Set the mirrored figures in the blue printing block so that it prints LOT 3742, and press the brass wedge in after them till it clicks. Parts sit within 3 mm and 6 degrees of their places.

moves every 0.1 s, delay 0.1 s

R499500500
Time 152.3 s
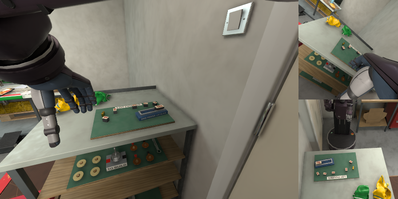C524 R466530299500600500483500598081t513490603i518589604m503590605r489590602l476588586e538487266

B502502500
B509507499
B518514499
B527521498
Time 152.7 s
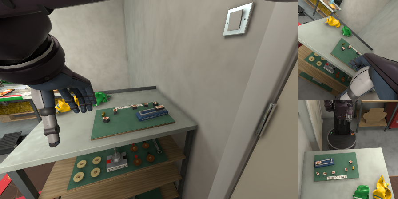C524 R466530299500600500483500598081t513490603i518589604m503590605r489590602l476588586e538488266

B534527498
B541532497
B547536497
B551539497
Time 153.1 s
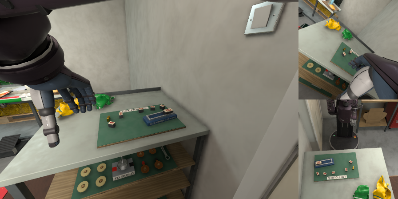C524 R466530299500600500483500598081t513490603i518589604m503590605r489590602l476588586e540487264

B554541497
B555542497
B553542497
B550540497
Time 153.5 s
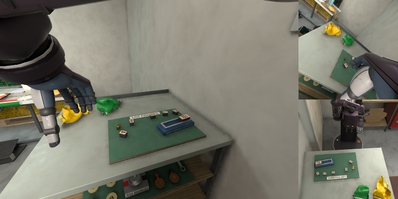C524 R466530299500600500483500598081t513490603i518589604m503590605r489590602l476588586e541487263

B546536497
B542532497
B536527497
B528522498
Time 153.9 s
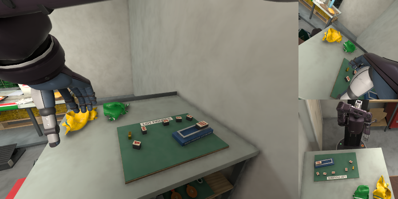C524 R466530299500600500483500598081t513490603i518589604m503590605r489590602l476588586e541487264

B519515499
B510508500
hold
hold
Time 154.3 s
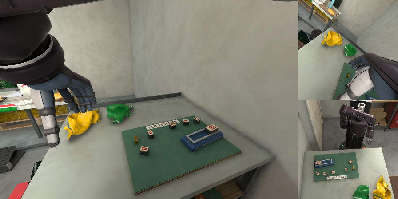C524 R466530298500600500483500599081t513490603i518589604m503590605r489590602l476588586e539487265

hold
hold
hold
Rm500499500
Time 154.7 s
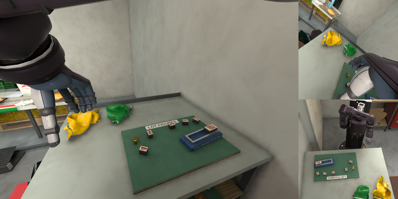C524 R466530299500600500483500598081t513490603i518589604m503590605r489590602l476588586e538487266

Ri498500500m500487500r500493501l500499501
Ri497500500m500460488r500468497l501483506
Ri496500500m501454471r501447475l505457499
Ri497500500m502466461r502456458l506448476
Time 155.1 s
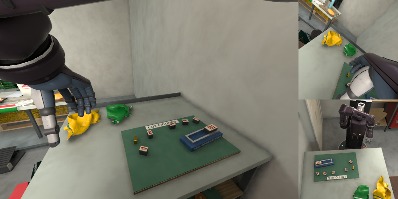C524 R466530299500600500483500598072t513490603i515589604m503560599r490567602l477577591e538487266

Rm502486470r501479462l504466460
Rr500497480
Rr500500492l500501485
Rr501500496
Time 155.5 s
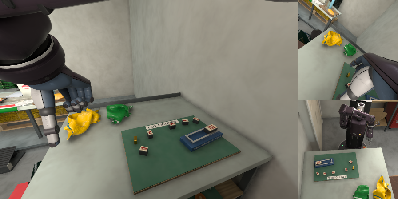C524 R466530299500600500483500598061t513489603i513589604m505537563r491534559l482532553e538487266

Rr501500498
R498501500498500502500r500500498l501500499
R495502500495499505500r500500499
R492503500492499509500
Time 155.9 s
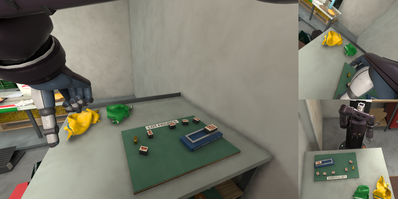C524 R466531299498600498483501598061t513489603i513589604m506537563r492534556l482533551e539488266

R489503501488499513500
R487502501484499517500
R485500503480500522500
R484497505477501525500
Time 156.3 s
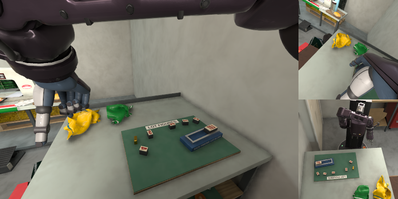C524 R461531298479596480479515597061t513489603i513589604m506537563r492534556l483533550e542490273

R485492508474503528500
R486487513470506532500
R490482520466508535500
R496478531463511537500
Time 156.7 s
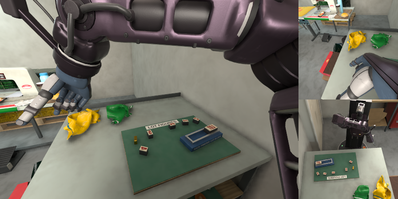C524 R454527301443566451473541587061t513489603i513589604m506537563r492534556l483533550e550499287

R505476544460515538500
R516476559457519540500
R529481575454523541500
R542491594446530542500
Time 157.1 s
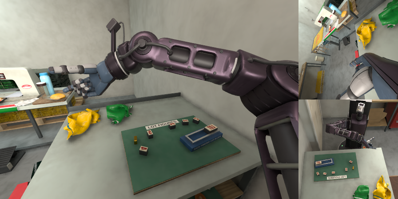C524 R456515321414496450460566563061t513489603i513589604m506537563r492534556l483533550e562517302

R549506606435535542500
R546522605428535541500
R539535593427532539500
R535544580430529539500
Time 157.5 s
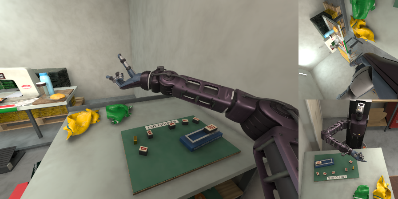C524 R475517364430434526437575519061t513489603i513589604m506537563r492534556l483533550e574538308

R535547566435528540500e495507504
R537544554438529543500e493496502
R537530541442529547500e490482499
R533510525450528547500e489470495
